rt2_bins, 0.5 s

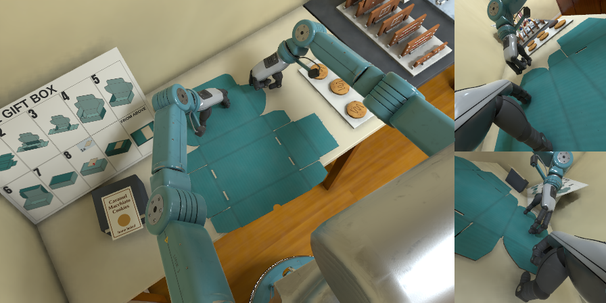R 638 -147 10, 3 8 -100, 31 95 9, 3, tips 17 21 106, 20 35 72, 6 43 75. L 627 20 17, 0 -1 -100, -37 93 -1, 89, tips 15 6 125, 21 -99 126, 4 -98 125. Base. Camera 130 179 900, 39 -14 -91, -47 -88 -6

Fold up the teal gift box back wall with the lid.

0 128 128 128 128 128 128 247 128 128 128 128 128 128 128 128 128 128 128 121 128 128 128 15 128 127 128 128 128 128 128 126 128 128 128 128
